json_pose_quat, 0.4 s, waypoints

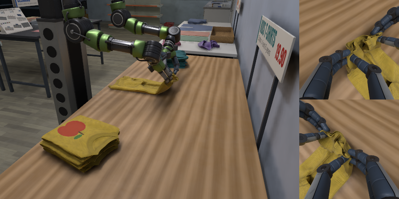R 509 -55 86, 39 45 -81, 71 -70 -5, 0, tips 0 -8 146, 12 5 147, -12 5 147. L 514 53 86, 38 -46 -80, -72 -70 6, 0, tips 0 8 146, 12 -5 147, -12 -5 147. Base. Camera 735 -1097 504, -26 85 -45, 95 30 0
{"right": {"position": [0.509, -0.055, 0.086], "rotation": [0.142, -0.880, -0.358, -0.277], "gripper": 0.000, "thumb": [0.000, -0.008, 0.146], "index": [0.012, 0.005, 0.147], "middle": [-0.012, 0.005, 0.147]}, "left": {"position": [0.514, 0.053, 0.086], "rotation": [0.149, 0.878, -0.361, 0.275], "gripper": 0.000, "thumb": [0.000, 0.008, 0.146], "index": [0.012, -0.005, 0.147], "middle": [-0.012, -0.005, 0.147]}, "base": [0.000, 0.000, 0.000]}

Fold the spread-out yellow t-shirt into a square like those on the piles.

{"right": {"position": [0.467, -0.055, 0.104], "rotation": [0.122, -0.807, -0.446, -0.367], "thumb": [0.000, 0.010, 0.137], "index": [0.012, -0.008, 0.141], "middle": [-0.012, -0.008, 0.141]}, "left": {"position": [0.472, 0.055, 0.104], "rotation": [0.123, 0.806, -0.449, 0.366], "thumb": [0.000, -0.010, 0.137], "index": [0.012, 0.008, 0.141], "middle": [-0.012, 0.008, 0.141]}}
